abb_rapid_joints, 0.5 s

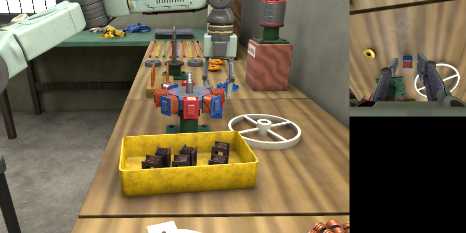R joints -72 107 88 83 73 94 -102, 724 278 73, 0 0 -100, 100 2 0, 46. Torso joints 561. Base. Camera 708 -534 328, -12 92 -38, 99 12 -1
MoveAbsJ [-72.0,106.8,88.2,82.6,73.4,93.8,-102.4], vmax, fine, tool0;
g_MoveTo 46.1;
Set_torso [561.2];
Set_base [0.0,0.0,0.0];

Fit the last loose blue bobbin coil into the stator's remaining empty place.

MoveAbsJ [-72.4,104.0,90.8,84.8,75.8,90.5,-103.3], vmax, fine, tool0;
